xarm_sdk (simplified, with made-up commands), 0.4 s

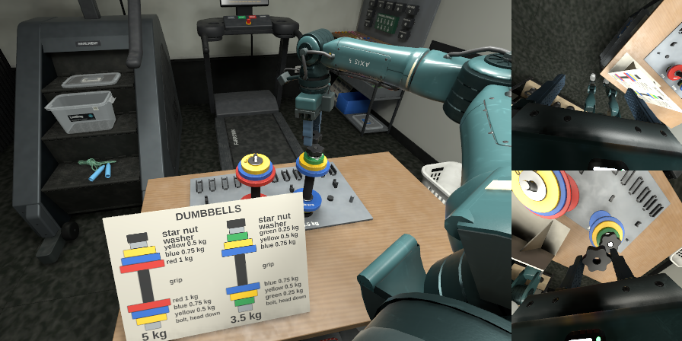R 466 -499 322, -7 -7 -99, 41 -91 4, 48. L 547 180 496, 0 0 -100, 0 -100 0, 110. Base. Head -36 39. Camera 99 -51 657, 63 -46 -63, -59 -81 0
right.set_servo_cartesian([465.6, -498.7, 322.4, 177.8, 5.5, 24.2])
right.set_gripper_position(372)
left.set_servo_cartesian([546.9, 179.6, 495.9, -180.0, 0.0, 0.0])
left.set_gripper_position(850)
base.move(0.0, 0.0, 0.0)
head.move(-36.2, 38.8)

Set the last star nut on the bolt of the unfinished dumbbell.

right.set_servo_cartesian([520.4, -417.9, 335.3, 178.8, 1.9, 30.7])
right.set_gripper_position(297)
base.move(0.0, -0.1, 0.0)
